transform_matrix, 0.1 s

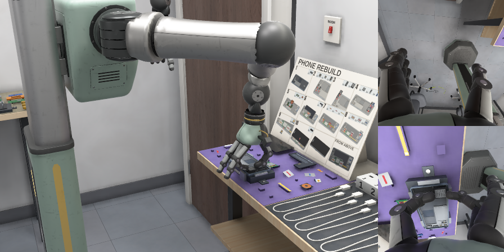R 421 -230 34, -7 0 -100, -100 0 7, 19, tips 0 -20 129, 23 90 138, 0 16 130, -23 91 138. L 379 349 255, 0 0 -100, 0 -100 0, 126, tips 0 76 145, 23 -74 147, 0 -74 147, -23 -74 147. Base. Camera -225 -1324 632, 36 87 -34, 92 -40 -4
right matrix: -0.002 -0.997 -0.073 0.421 -1.000 0.002 0.004 -0.230 -0.004 0.073 -0.997 0.034; gripper: 0.019; thumb: 0.000 -0.020 0.129; index: 0.023 0.090 0.138; middle: 0.000 0.016 0.130; ring: -0.023 0.091 0.138
left matrix: 1.000 0.001 -0.002 0.379 0.001 -1.000 0.000 0.349 -0.002 0.000 -1.000 0.255; gripper: 0.126; thumb: 0.000 0.076 0.145; index: 0.023 -0.074 0.147; middle: 0.000 -0.074 0.147; ring: -0.023 -0.074 0.147
base: 0.000 0.000 0.000

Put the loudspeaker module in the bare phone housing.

right matrix: -0.001 -0.997 -0.073 0.421 -1.000 0.001 0.004 -0.230 -0.004 0.073 -0.997 0.031; gripper: 0.004; thumb: 0.000 -0.018 0.128; index: 0.023 0.091 0.138; middle: 0.000 0.013 0.129
left matrix: 1.000 0.001 -0.002 0.379 0.001 -1.000 0.001 0.349 -0.002 -0.001 -1.000 0.255
